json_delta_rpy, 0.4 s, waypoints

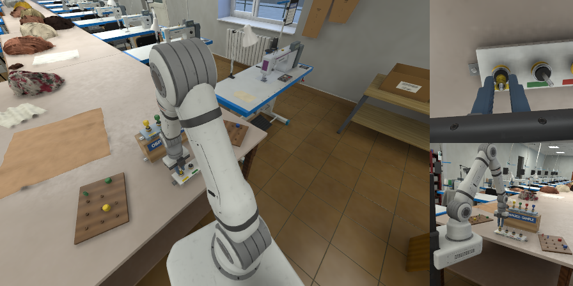R 466 60 70, 0 0 -100, 30 -95 0, 19. Base. Camera -5 113 730, 61 -32 -73, -46 -89 0

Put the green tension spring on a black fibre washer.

{"arm": {"position": {"x": 6.4, "y": 25.9, "z": 56.1}, "rotation": {"roll": 0.0, "pitch": -0.1, "yaw": 0.0}}, "base": {"forward": 0.2, "left": 0.0, "turn_left": 0.0}}
